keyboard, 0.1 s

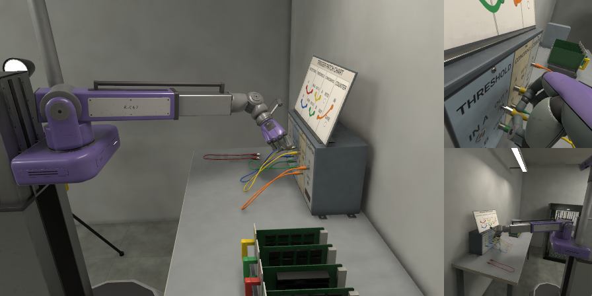R 227 460 1092, 50 86 -3, 9 -9 -99, 0, tips 16 37 105, 19 55 105, 7 33 70, -8 29 64, -17 31 57. Base. Camera 589, -2 37 93, 100 5 0

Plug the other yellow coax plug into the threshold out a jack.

> d2 r1
